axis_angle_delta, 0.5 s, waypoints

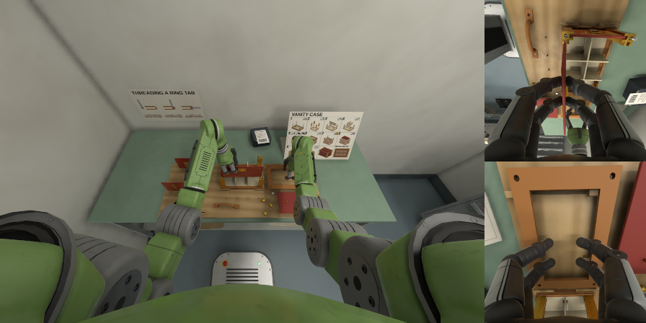R 566 -268 65, -1 0 -100, -100 0 1, 34, tips 18 -25 146, 18 25 147, -18 25 146, -18 -25 146. L 503 44 225, 0 -24 -97, 100 0 -1, 0, tips 19 5 146, 18 -9 146, -18 -8 146, -18 6 145. Base. Head 0 56. Camera 105 -2 873, 56 0 -83, 0 -100 0

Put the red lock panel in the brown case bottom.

right position: 0.0 0.1 0.0; thumb: 0.0 0.0 0.0; index: 0.0 0.1 0.0; middle: 0.0 0.0 0.0; ring: 0.0 0.0 0.0
left position: 0.0 0.1 -0.9; rotation: -0.94 -0.33 -0.03 0.5; thumb: 0.0 -2.6 -1.7; index: 0.0 3.7 -2.5; middle: 0.0 3.7 -2.5; ring: 0.0 -3.4 -2.4
base: 0.0 0.0 0.0
head: 0.2 0.0
